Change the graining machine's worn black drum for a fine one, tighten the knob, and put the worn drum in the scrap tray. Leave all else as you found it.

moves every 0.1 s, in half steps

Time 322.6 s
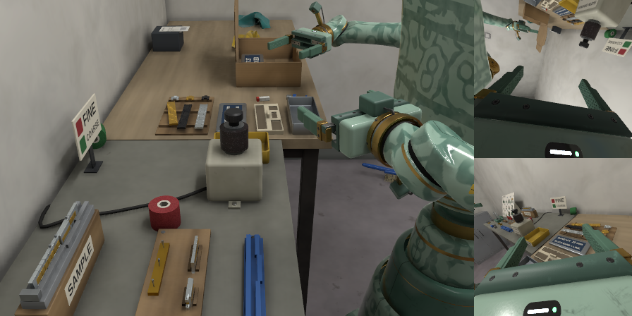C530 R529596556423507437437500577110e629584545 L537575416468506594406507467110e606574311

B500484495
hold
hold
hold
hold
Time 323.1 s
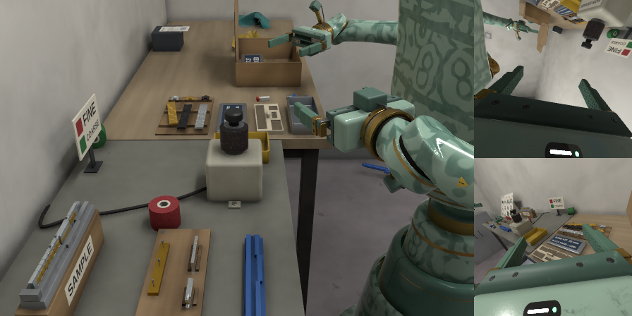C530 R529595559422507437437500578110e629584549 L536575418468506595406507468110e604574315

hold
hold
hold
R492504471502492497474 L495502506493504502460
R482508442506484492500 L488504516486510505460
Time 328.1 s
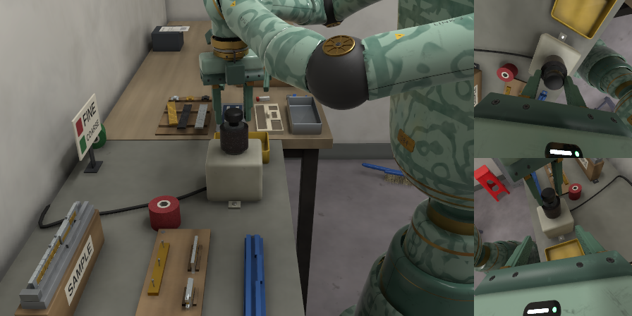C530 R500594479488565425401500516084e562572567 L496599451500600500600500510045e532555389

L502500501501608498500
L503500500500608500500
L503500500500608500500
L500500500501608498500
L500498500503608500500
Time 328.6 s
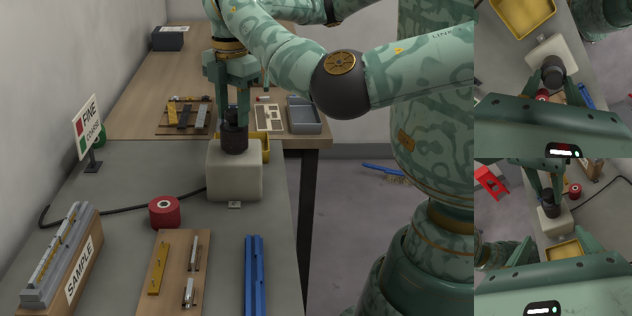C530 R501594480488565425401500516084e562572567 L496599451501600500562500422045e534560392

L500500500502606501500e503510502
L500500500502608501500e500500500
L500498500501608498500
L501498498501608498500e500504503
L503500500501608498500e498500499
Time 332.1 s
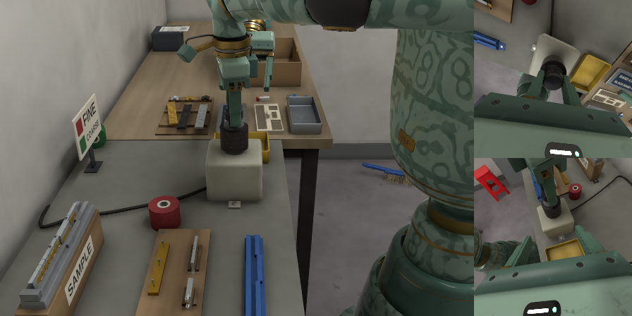C530 R501594480488564425401500516084e562572567 L497600451501600501476499597035e530530388

L494494498497390500500
L494494498497396500500
L494494498497434500500
L494494498497474500500
hold
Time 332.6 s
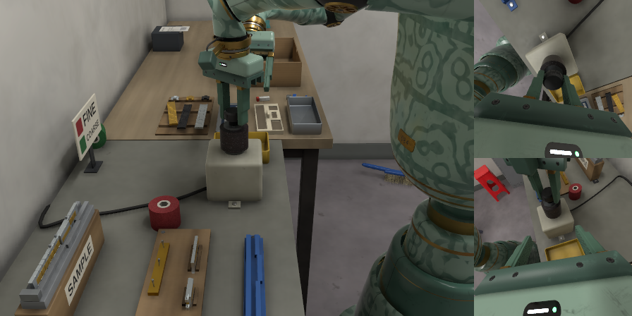C530 R501594479488565425401500516084e562572567 L497600451500600501425499566035e531525390

hold
L500500500500500500500
hold
hold
hold
L500500500500500500500
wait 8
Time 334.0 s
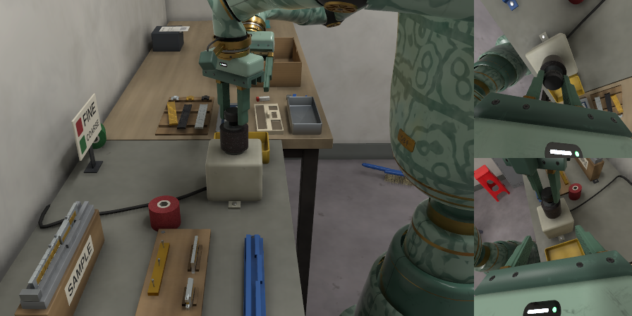C530 R501594479488565425401500516084e562572567 L497600451500600501424499565035e531524390

L497496498497550500512
L494494498497596500500
L496496499500612500500
L501500498500610500500
L501500498500612500500
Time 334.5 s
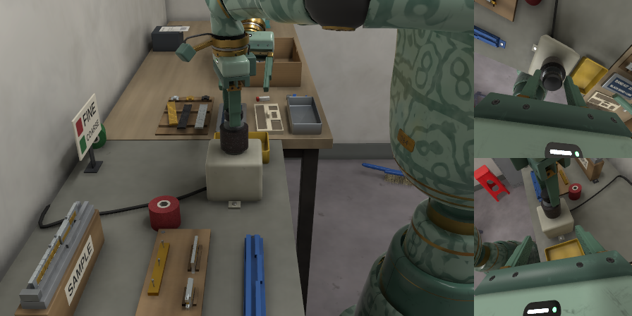C530 R500594479488565425401500516084e562572567 L496599451500600500489500599047e530531388

L501500498500612500500
L501500498500612500500
L502500501501612498500
L502500501501610498500
L502500501500610500500
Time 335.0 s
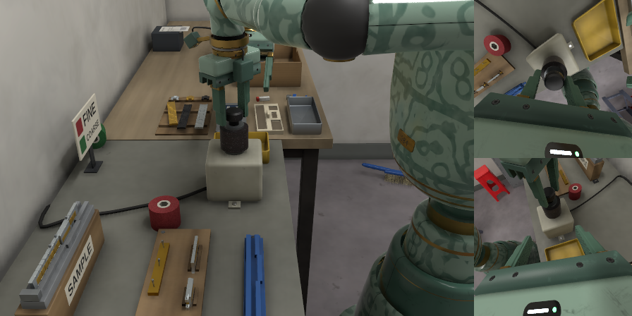C530 R500594480488565425401500516084e562572567 L496599451500600500580499560047e530539387

L503500500500612500500
L503500500500612500500
L501500498500612500500
L500500500500612500500
L502500501501612498500
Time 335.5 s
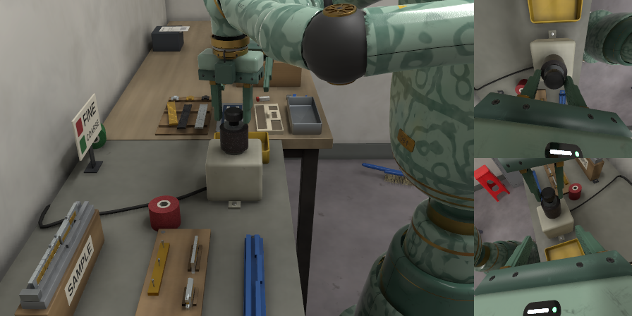C530 R500594479488565425401500516084e562572567 L496599451500600500592500462047e531546387

L502500501501612498500
L503500500503612500500
L501500498503610500500
L501500498500610500500
L502500501500612500500
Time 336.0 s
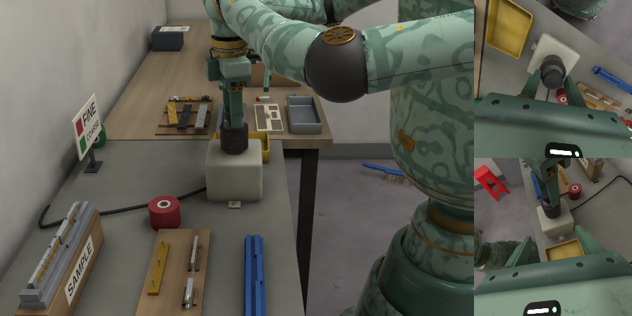C530 R500594479488565425401500516084e562572567 L496599451500600500515500401047e532553389

L502500501500612500500
L500500500503612500500
L501500498503612500500
L501500498501612498500
L502498501500612500500
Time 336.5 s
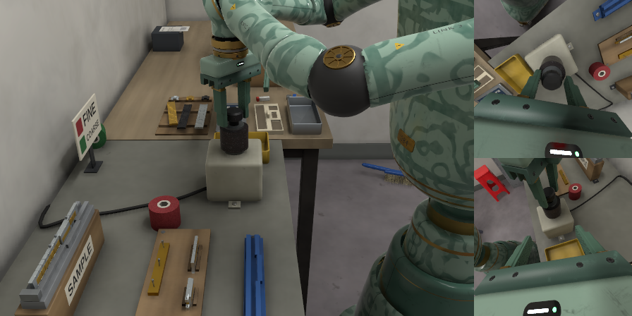C530 R500594479488565425401500516084e562572567 L496599451500600500422500437047e534559391

L502500501500604500460
L500500500500572500460
L501500498500530500460
L498500499500468500490
L498498499499414502490
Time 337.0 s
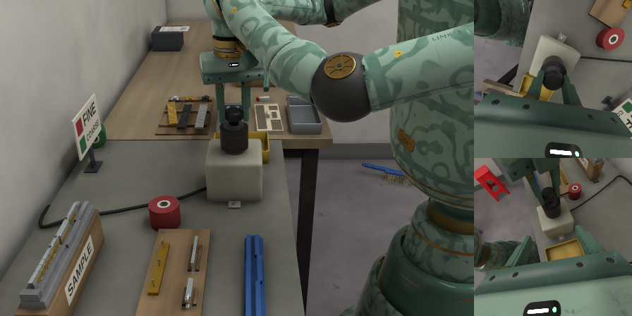C530 R501594480488564425401500516084e562572567 L496599451500600500403500476035e534561392

L498498499499388502490
L500498497499384502500
L500498497499386502500
L500498497496386502500
L498498499496384502500e495478496
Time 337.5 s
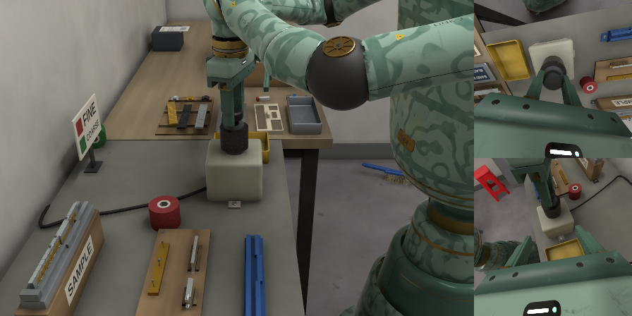C530 R501594479488565425401500516084e562572567 L496599451500600501470501404035e532555389

L498498499496384502500
L498498499494386501500
L497498498496386499500
L497498498496386499500
L497496498496386499500
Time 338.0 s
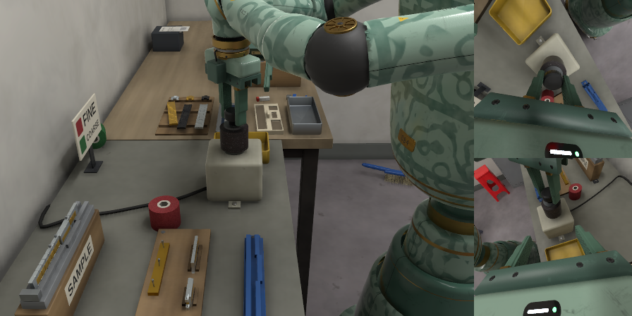C530 R501594479488565425401500516084e562572567 L497599451500600502568501427035e531549387

L497496498496386499500
L497496498496386499500
L497496498496386499500
L497496498497386498500
L496496499498386499500
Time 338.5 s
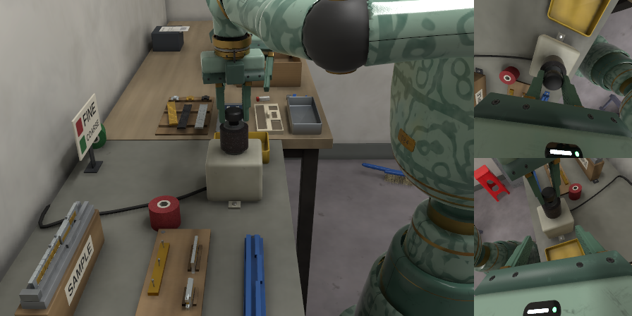C530 R501594480488565425401500516084e562572567 L497599451499600501597500523035e530541387

L496496499498386499500
L496496499498386499500
L496494499498386499500
L496494499499386502500
L494494498499384502500
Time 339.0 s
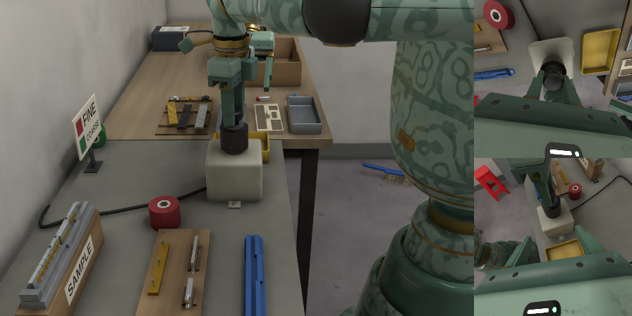C530 R501594480488565425401500516084e562572567 L497599451500600500539500592035e530534388

L494494498499386502500
L494494498499386502500
L494494498497386500500
L494494498497392500500
L494494498497432500500
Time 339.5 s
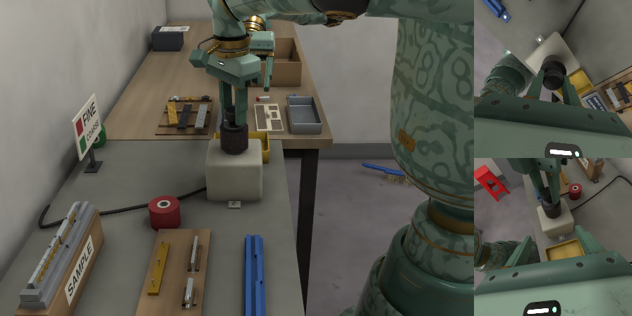C530 R501594479488565425401500516084e562572567 L497599451500600501433499574035e531526389

hold
L494494498497496500500
hold
hold
L500500500500500500500
hold
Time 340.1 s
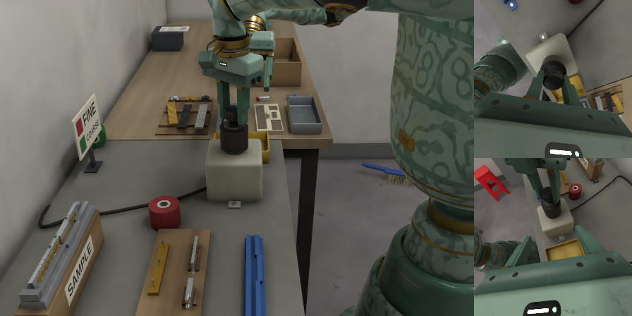C530 R501594480488565425401500516084e562572567 L497599451500600501425499566035e531525390

hold
hold
L500500500500500500500
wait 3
L500498500500508500512
L498496499497548500500
L496496499497588500500
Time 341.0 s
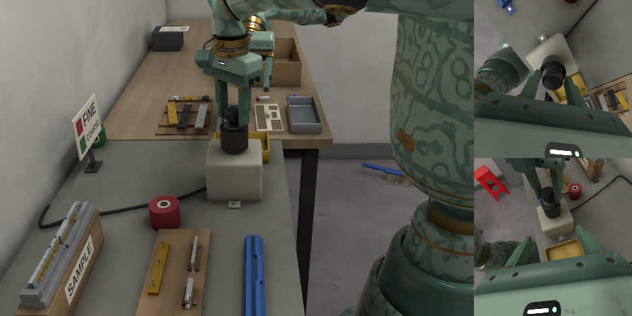C530 R500594480488565425401500516084e562572567 L497599451500600500435500576047e531526390

L497498498500608500500
L500498497501612498500
L501500498500612500500
L500500500500612500500
L502500501500610500500
